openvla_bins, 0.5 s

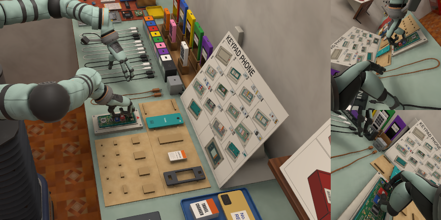R -142 25 1308, 0 74 67, 98 -15 15, 4, tips 14 26 90, 15 49 92, 6 36 55. L -167 -135 1417, -3 74 67, -75 -46 47, 81, tips 13 10 103, 18 -89 104, 3 -90 105. Base. Camera 922, 4 -74 -67

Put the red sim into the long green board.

129 131 129 128 129 130 0 128 128 128 128 128 128 128 128 128 128 128 128 128 128 128 255 128 128 128 128 128 128 128 128 128 128 128 128
